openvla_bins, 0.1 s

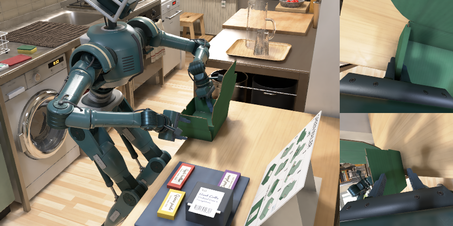R 59 65 1549, 65 19 74, -20 98 -7, 56. L 198 -19 1829, 37 88 31, -38 44 -81, 9. Base. Camera 1682, -2 -88 -47

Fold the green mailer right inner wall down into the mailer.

132 120 134 128 128 128 129 128 128 128 128 128 128 0 128 128 128
